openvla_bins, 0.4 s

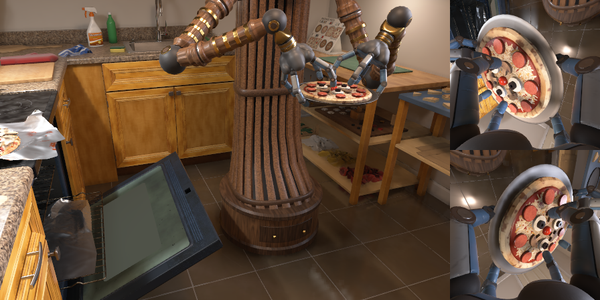R 322 -227 1294, 56 69 45, 70 -11 -71, 138, tips 0 -82 179, 76 0 179, 0 76 179, -83 -2 179. L 475 -245 1330, -54 82 19, 32 0 95, 142, tips 0 86 179, 76 0 179, 0 -76 179, -87 2 179. Base. Camera 1353, 0 -90 -43

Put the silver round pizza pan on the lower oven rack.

128 128 128 128 128 128 180 128 126 128 131 128 128 128 131 128 124 128 128 128 128 128 128 128 128 182 128 128 128 128 128 128 128 128 128 128 128 128 156 93 89
